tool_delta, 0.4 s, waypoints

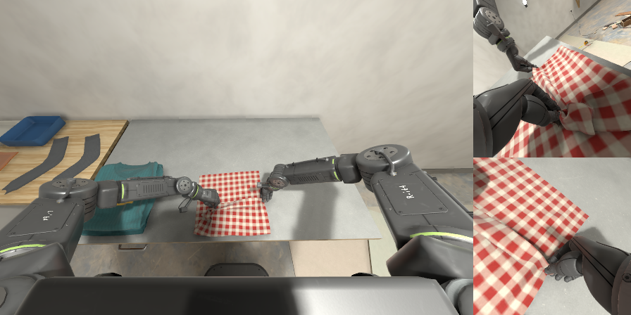R 125 708 299, -9 84 -53, -14 52 84, 0, tips 13 39 105, 18 44 106, 2 39 105, -10 38 102, -23 40 92. L -104 710 269, 7 100 -5, -100 7 -7, 0, tips 13 -31 105, 18 -42 106, 5 -41 107, -11 -38 102, -23 -40 91. Base. Head 0 52. Camera 1530, 0 79 61, 100 0 0

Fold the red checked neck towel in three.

R500499498500500500527t500476500i500521500m500525501r498528500l499528500 L496505502499500500547t500527500i500468500m498467499r500465501l500469501 B500500500
